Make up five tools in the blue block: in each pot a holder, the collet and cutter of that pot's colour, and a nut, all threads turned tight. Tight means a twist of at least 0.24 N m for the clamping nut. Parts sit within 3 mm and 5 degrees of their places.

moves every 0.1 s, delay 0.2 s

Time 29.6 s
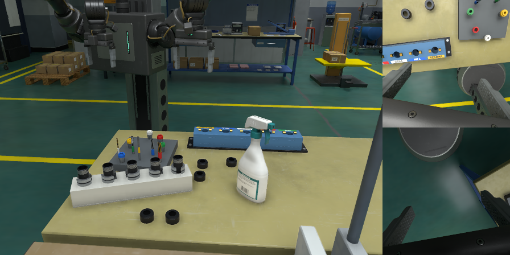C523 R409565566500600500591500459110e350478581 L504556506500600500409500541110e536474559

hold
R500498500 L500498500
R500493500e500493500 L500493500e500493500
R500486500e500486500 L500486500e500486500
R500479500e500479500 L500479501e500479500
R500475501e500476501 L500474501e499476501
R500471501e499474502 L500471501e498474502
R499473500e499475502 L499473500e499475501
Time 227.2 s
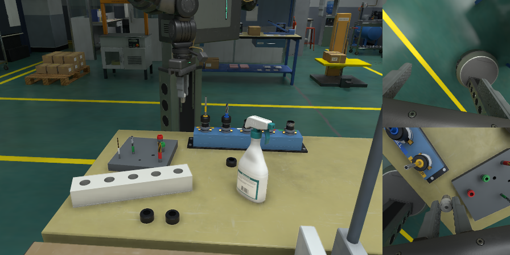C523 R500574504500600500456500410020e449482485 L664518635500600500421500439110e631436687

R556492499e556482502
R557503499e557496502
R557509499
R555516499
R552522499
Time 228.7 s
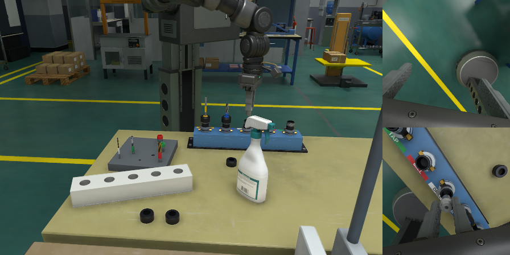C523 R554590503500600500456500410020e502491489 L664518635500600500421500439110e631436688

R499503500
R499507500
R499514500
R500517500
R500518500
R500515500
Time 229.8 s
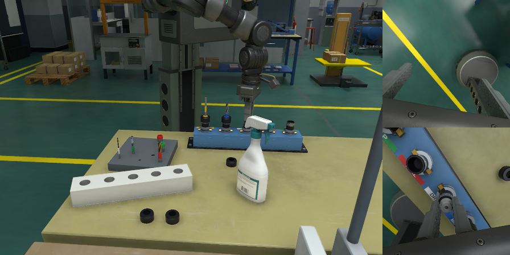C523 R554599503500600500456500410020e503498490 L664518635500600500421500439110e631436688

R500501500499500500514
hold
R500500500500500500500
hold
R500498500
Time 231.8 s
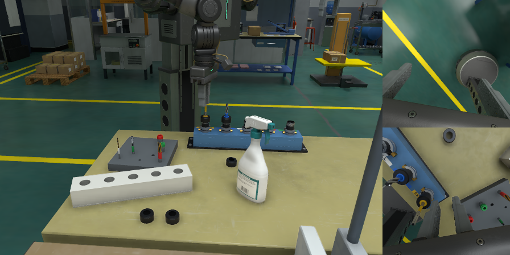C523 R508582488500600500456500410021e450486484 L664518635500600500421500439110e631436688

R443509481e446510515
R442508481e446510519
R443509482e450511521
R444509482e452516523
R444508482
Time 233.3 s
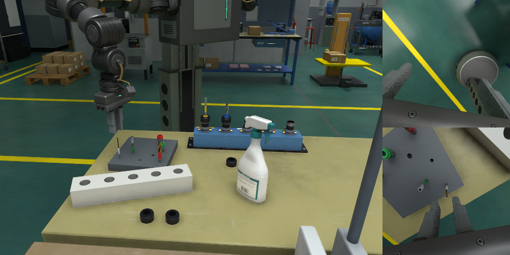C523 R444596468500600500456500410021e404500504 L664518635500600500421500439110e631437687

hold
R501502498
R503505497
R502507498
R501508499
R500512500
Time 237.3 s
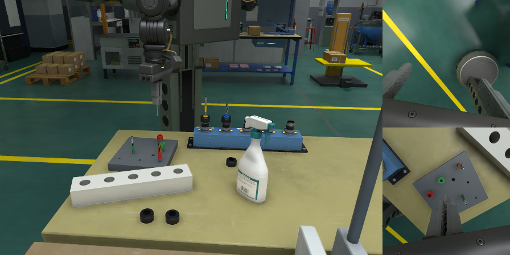C523 R482575479500600499456499410004e428487490 L664518635500600500421500439110e631436688

R554488518e554477489
R553488518e552482492
R554488518e554485495
R554488518
R554488518
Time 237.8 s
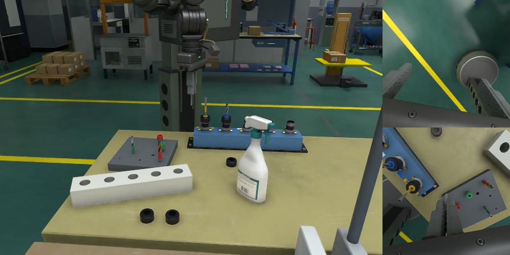C523 R508569488500600500456499410004e455477485 L664519635500600500421500439110e631436688

R554489518
R554494517
R553501517
R548512516
R541521514
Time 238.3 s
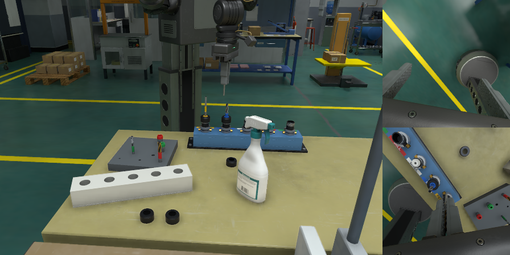C523 R536564497499600500456500410004e483474487 L664518635500600500421500439110e631436688

R531524510e535514507
R522522507
R513517504
R506512502
R501506500
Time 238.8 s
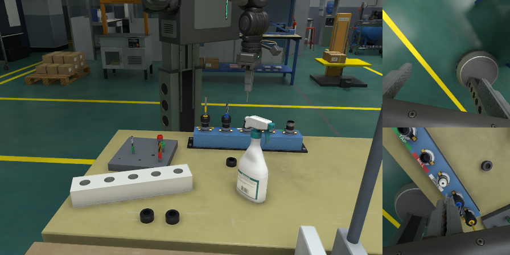C523 R553574503499600500456500410004e499481490 L664518635500600500421500439110e631436688

hold
hold
hold
R500504500
R500509500
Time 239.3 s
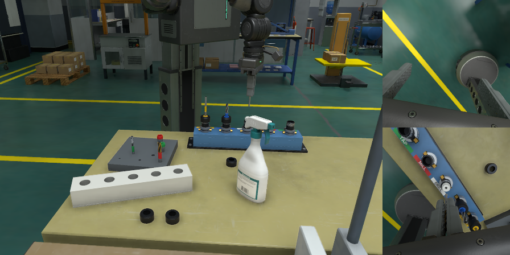C523 R554577503500600500456500410004e500482490 L664518635500600500421500439110e631436688

R499516500
R499521500
R500520500
R500517500
R500514500500500499500
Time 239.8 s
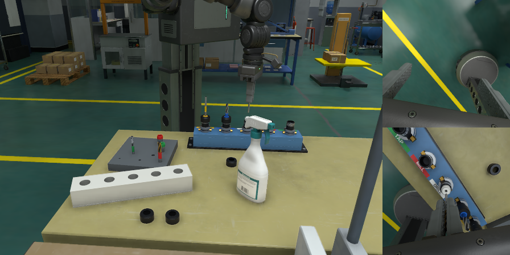C523 R553584503500600500456500410004e501486489 L664518635500600500421500439110e631436688

R500514501
R500516500
R500518500
R500515500
R500509500
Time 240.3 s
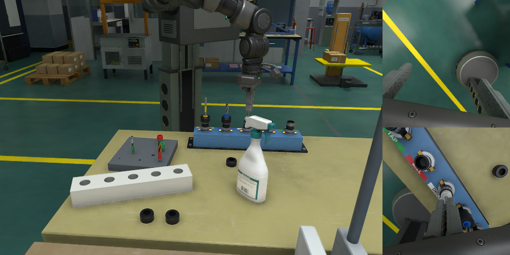C523 R554593503500600500456500410004e502493489 L664518635500600500421500439110e631436688

R500504500
hold
hold
hold
R500500500500500500517
hold
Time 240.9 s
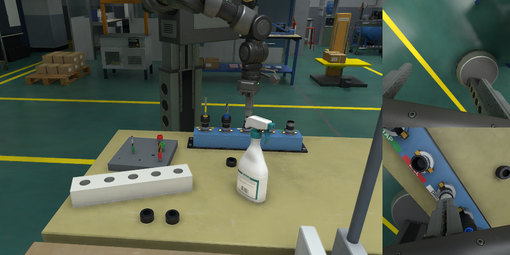C523 R554595503500600500456500410004e502495489 L664518635500600500421500439110e631436688

hold
hold
R499494500
R499483500
R500469500
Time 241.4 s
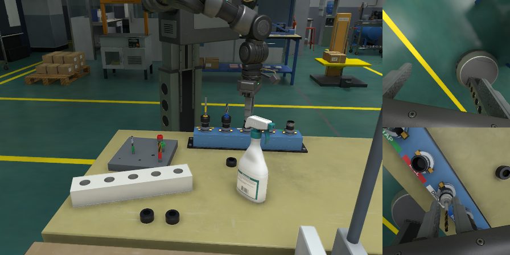C523 R554594503500600500456500410021e502495489 L664518635500600500421500439110e631436688

R500457500e495467502
R496455493500495500500
R489463480500487500500
R483481467501476501527
R478500458500467501500
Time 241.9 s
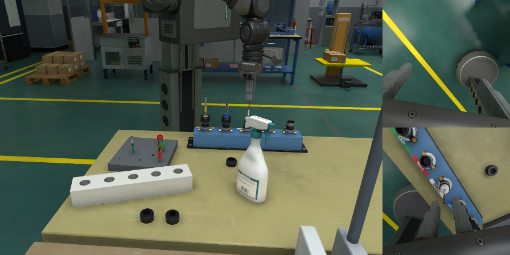C523 R552576500501600500463500407021e497481489 L664519635500600500421500439110e631436688

R476514454500461500500
R477520455500459500500
R478524457500458500500
R480529460499458500500e489519494
R483537468499464500500e491533493
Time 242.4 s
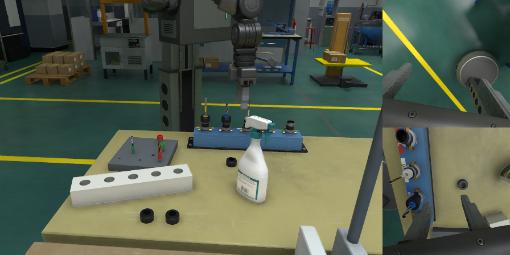C523 R541582478500600500527500404048e488482486 L664518635500600500421500439110e631436688

R489546480500475500500e498538495
R495550492500486500500
R499548498
R501542501
R501534501
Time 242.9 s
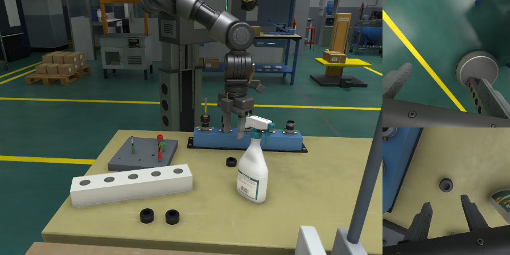C523 R536604469500600501562501421048e488499484 L664518634500600500421500439110e631436688

R500525500
R500516500
R500509500
hold
hold
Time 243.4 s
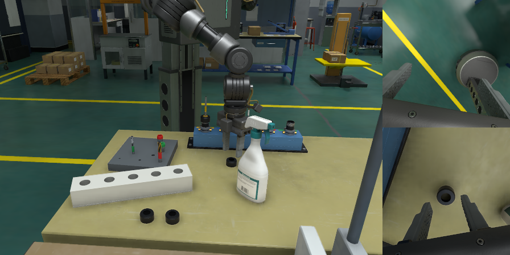C523 R536615469500600500561500421048e490507485 L664518635500600500421500439110e631436688

hold
hold
R499504500
R499509499
R499516500
R500519500
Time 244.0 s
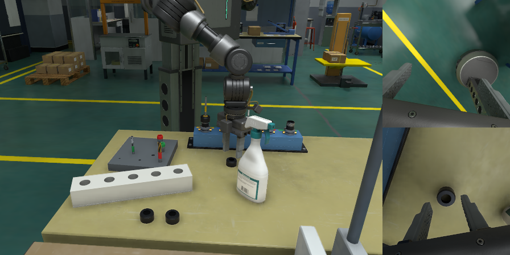C523 R536617469500600500561500421048e491509485 L664518635500600500421500439110e631436688

R500517501
R500511499
R500505500
hold
hold
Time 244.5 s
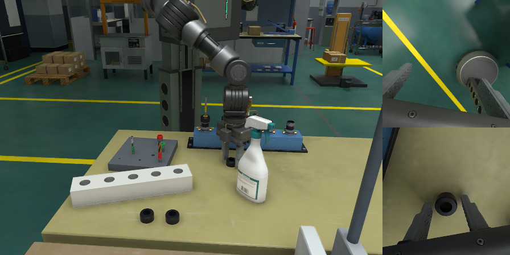C523 R536624469500600500561500421048e492514487 L664518635500600500421500439110e631436688

R500500500500500500477
hold
hold
hold
hold
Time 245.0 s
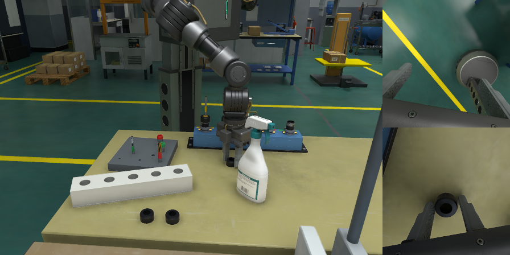C523 R536624469500600500561500421035e493514487 L664518635500600500421500439110e631436688

hold
R499490500
R499479500
R500466499e489480494
R500459501e489475494
R500455500
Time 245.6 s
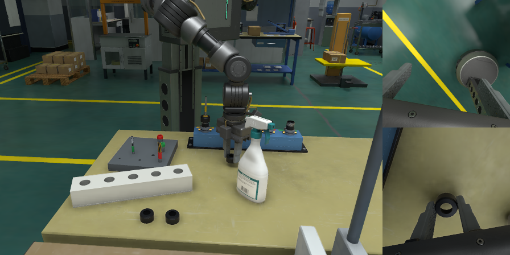C523 R536617469500600500561500421034e490509485 L664519635500600500421500439110e631436688

R500454500
R500455500
R501456502500498500500
R505457510500493500500
R510460519500486500500
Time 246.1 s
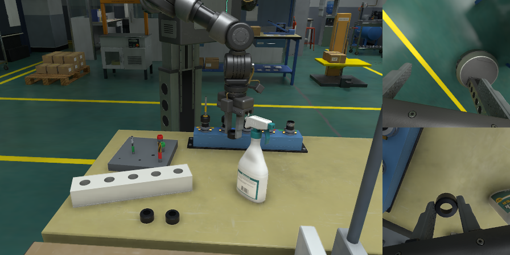C523 R536594469500600500562500422034e485494484 L664518635500600500421500439110e631436688

R516465531500477500500
R520472539501470500500
R522477544501467501500
R522479544500467501500
R521483541500468500500
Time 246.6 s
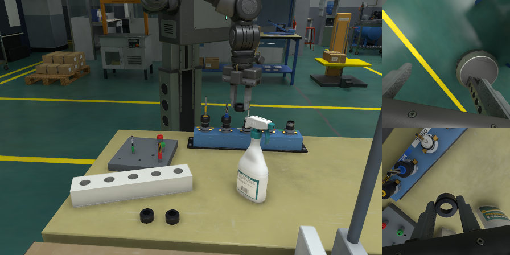C523 R544578484500600500588500453034e489481486 L664518635500600500421500439110e631436688

R519487537500468500500e522483511
R515496530501468500500e520488510
R512503523500469500500e518495508
R506509513500477500500
R502508505500485500500
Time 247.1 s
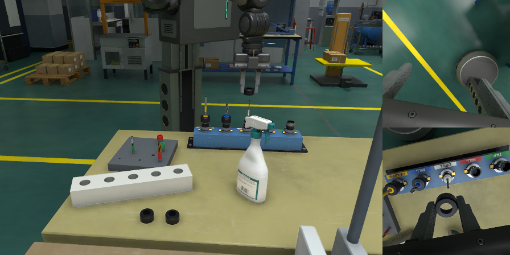C523 R553574501500600500600500507034e499475491 L664519635500600500421500439110e631436688

R500505500501493500500
hold
hold
hold
R500504501
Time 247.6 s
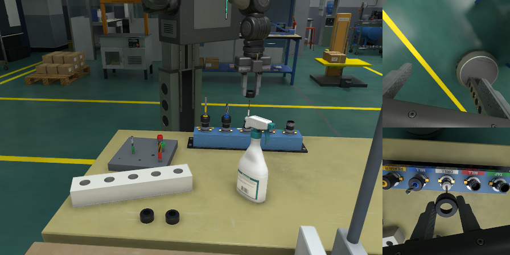C523 R553576503500600500598500521034e501476492 L664518635500600500421500439110e631436688

R500511502499500500500
R500522502499499500500
R500530501500498500500
R500535500
R500536499500498499500
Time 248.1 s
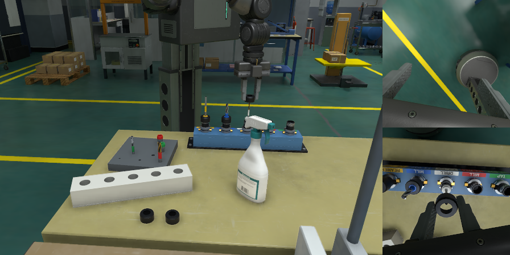C523 R553584503500600500598500522034e503482491 L664518635500600500421500439110e631436688

R500531500
R499525500
R500516500
R500510500500499500500
hold
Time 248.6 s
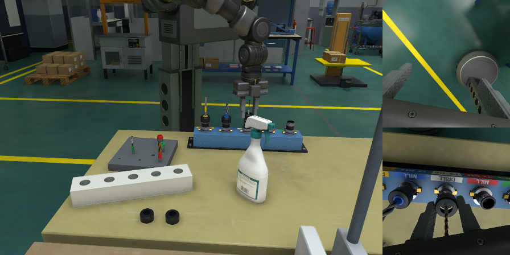C523 R553598503501600500597499524034e505492491 L664518635500600500421500439110e631436688

R500501500
hold
hold
R500500500500523500500
R500500500500546500500
R500500500500558499500
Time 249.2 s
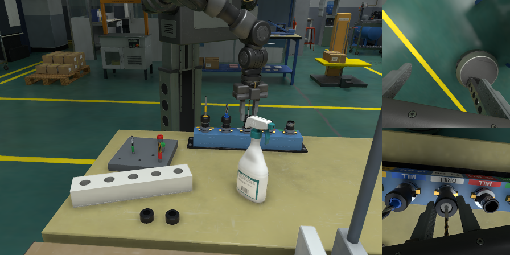C523 R553599503500600500597500523034e505494491 L664518635500600500421500439110e631436688

R500500500500558499500e495510497 Le500500500
R501500500500558500500
R501500500500558500500
R500500500500558499500
R500501500500559499500
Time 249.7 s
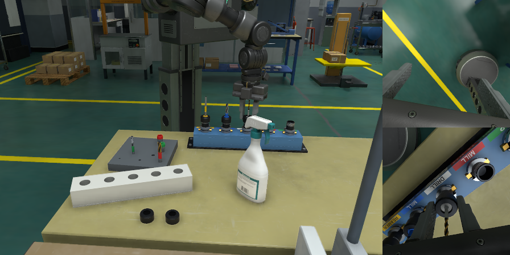C523 R553599503500600500573500431034e503499489 L664518635500600500421500439110e631436688

R500500500500559499500
R500501500500559500500
R500501500500558500500
R500500500500559500500e499507500
R500500500500559499500e501499500
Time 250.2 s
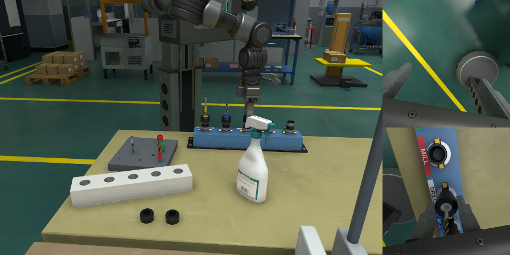C523 R553599503500600500480500402034e500506488 L664518635500600500421500439110e631436688

R500501500500558499500
R500501500500558500500e500500500
R500501500500559500500e500498500
R500501500500558499500
R500501500500558500500e499499500
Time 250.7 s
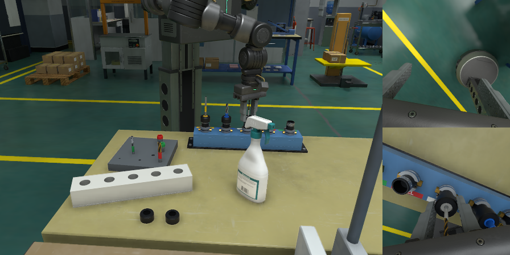C523 R553600503500600500406500466034e500506488 L664519635500600500421500439110e631436688

R500501500500558500500
R500501500500559499500e501498500
R500501500500559499500e500500500
R500501500500558499500
R500501500500558499500e501501500
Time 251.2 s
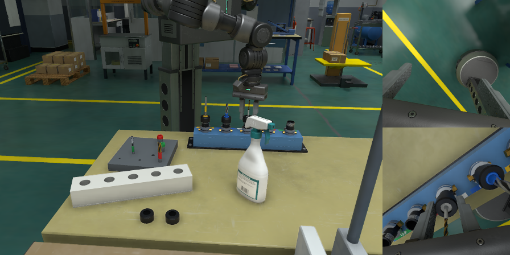C523 R553600503500600500422500562034e500506488 L664518635500600500421500439110e632436688

R500501500500558499500
R501501500500559499500e501502500
R500501500500558499500e499499499
R500501500500559499500
R500501500500556500500e499507500
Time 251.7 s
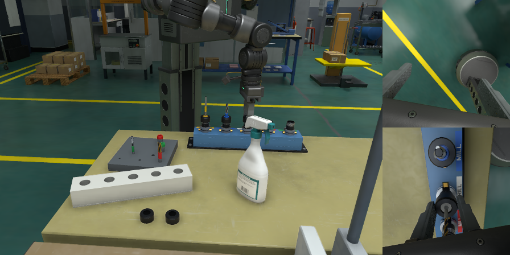C523 R553600503500600500512500599034e500506488 L664519635500600500421500439110e631436688

R500501500500546500500
R500501500500532500510
R500501500500517500508
hold
hold
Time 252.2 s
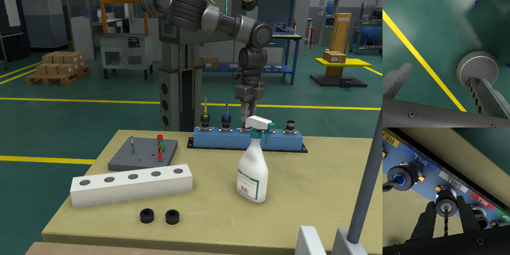C523 R553600503500600500578500563034e499509488 L664518635500600500421500439110e631436688

hold
hold
hold
hold
R500499500500478500500
R500499500500455500500e502489500
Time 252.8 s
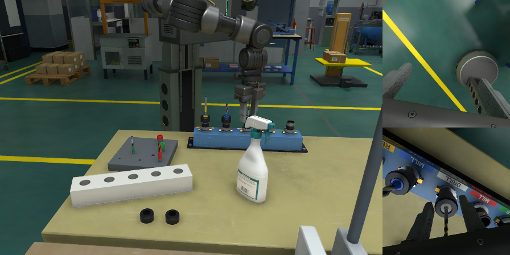C523 R553600503500600500579500561042e499509488 L664518635500600500421500439110e631436688

R500499500500443500500
R500500500500441500500
R500500501500441500500e504488501
R500500500500441500500
R500499500500441500500
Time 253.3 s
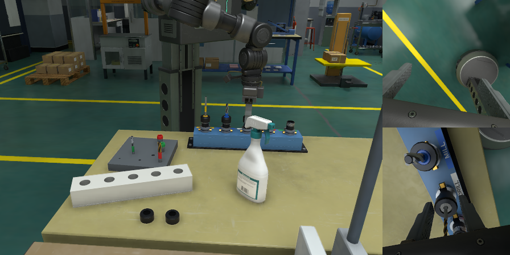C523 R553600503500600500501500600042e501504489 L664518635500600500421500439110e631436688

R500500500500441500500e505488501
R500499500500441500500
R500499500500441500500
R500499500500441500500e506487503
R500500500500442500500
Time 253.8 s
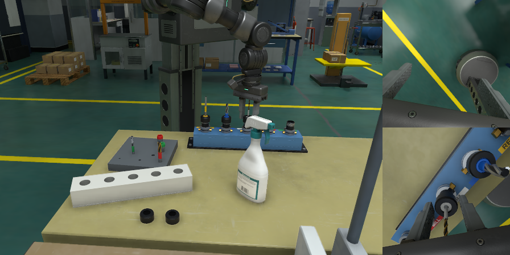C523 R553600503500600500421500561042e503499489 L664519635500600500421500439110e631437688

R500500500500441500500
R500500500500441500500e505487503
R500500500500441499500e503491502
R499500500500442500500e500496500
R499500500500441500500e500501500
